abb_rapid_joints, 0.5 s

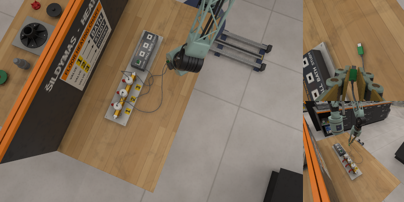R joints 0 49 95 -18 54 49, 763 -90 123, -29 -25 -92, 54 75 -37, 17. Torso joints 155. Camera 1163 -46 1119, -14 -6 -99, -38 93 0
MoveAbsJ [0.4,49.3,95.4,-18.0,54.0,49.5], vmax, fine, tool0;
g_MoveTo 16.9;
Set_torso [155.0];

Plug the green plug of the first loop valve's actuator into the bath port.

MoveAbsJ [0.0,45.7,104.8,-33.3,44.1,80.2], vmax, fine, tool0;
g_MoveTo 7.2;
